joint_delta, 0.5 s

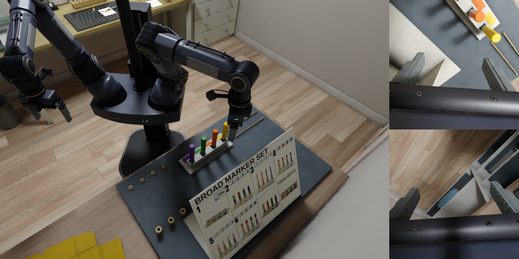R joints -29 8 -16 101 -18 77 18, 390 -200 1077, 0 0 -100, 0 100 0, 110. L joints -31 41 -104 79 32 89 21, 387 462 1100, 0 0 -100, -100 10 0, 90. Torso joints 497. Base. Camera 905 366 1726, -62 -4 -78, -9 100 2

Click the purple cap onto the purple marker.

done
